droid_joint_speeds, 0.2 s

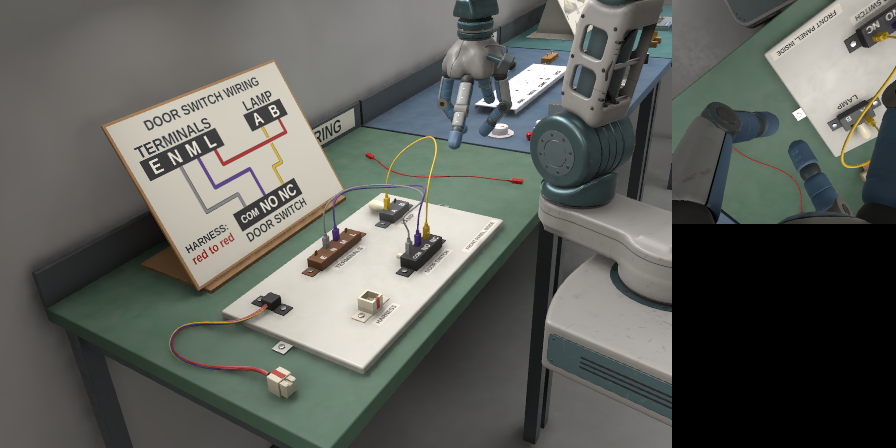R joints 10 4 -19 122 -2 77 -32, 452 -79 185, 0 1 -100, 94 35 0, 20, tips 0 -20 157, 124 0 138, 0 19 157, -124 0 138. Torso joints 557. Base. Camera -187 862 601, 65 -60 -47, -70 -71 -8

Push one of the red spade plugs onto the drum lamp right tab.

[0.68, -0.24, 0.28, -0.11, 0.05, -0.19, -1.48, 0.88, 0.000, 0.000, 0.000, 0.000, 0.000, 0.000, 0.000, 0.000, 0.000, 0.000, 0.000, 0.000, 0.000, 0.000, 0.000, 0.00]
